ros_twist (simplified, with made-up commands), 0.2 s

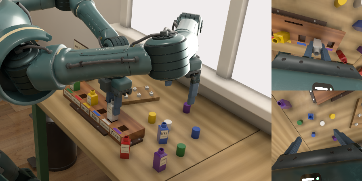R 491 -283 164, 0 0 -100, 16 99 0, 110. L 346 -150 76, 0 0 -100, 1 -100 0, 25. Base. Camera -242 -943 699, 57 66 -49, 79 -61 7

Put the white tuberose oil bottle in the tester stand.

right_twist: {linear: {x: 0.000, y: 0.000, z: 0.000}, angular: {x: 0.00, y: 0.00, z: 0.00}}
right_gripper: {position: 0.110}
left_twist: {linear: {x: 0.001, y: 0.003, z: -0.039}, angular: {x: 0.00, y: 0.00, z: 0.00}}
left_gripper: {position: 0.000}
cmd_vel: {linear: {x: 0.000, y: 0.000}, angular: {z: 0.00}}
